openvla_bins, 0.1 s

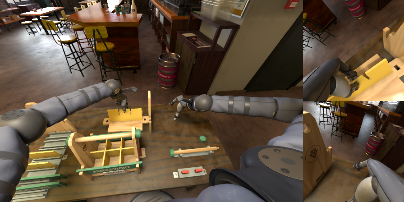R 130 60 678, -38 66 65, -6 -71 70, 96, tips 15 -12 123, 24 105 125, 7 106 126, -10 41 66, -21 39 59. L -170 56 715, 2 88 47, 4 47 -88, 1, tips 16 -39 124, 24 -55 126, 7 -55 125, -10 -42 56, -22 -42 51. Base. Camera 660, 0 -70 -72

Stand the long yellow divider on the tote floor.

128 128 128 128 128 128 255 128 128 128 128 128 128 128 128 128 128 128 128 128 128 128 128 128 129 128 128 128 0 128 128 128 128 128 128 128 128 128 128 128 128 128 128 128 128 128 128
